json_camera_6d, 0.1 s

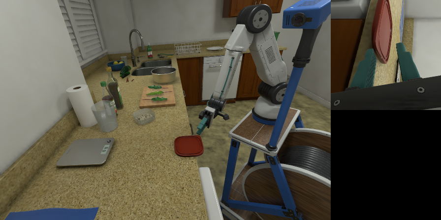R 170 99 792, -58 61 -54, -6 -69 -72, 32. Camera 1435, -8 -86 -50
{"arm": {"position": [0.170, 0.099, 0.792], "rotation": [0.815, 0.382, -0.436, -0.059, -0.693, -0.718], "gripper": 0.032}}

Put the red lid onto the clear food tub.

{"arm": {"position": [0.173, 0.114, 0.801], "rotation": [0.812, 0.278, -0.513, -0.087, -0.812, -0.577], "gripper": 0.032}}
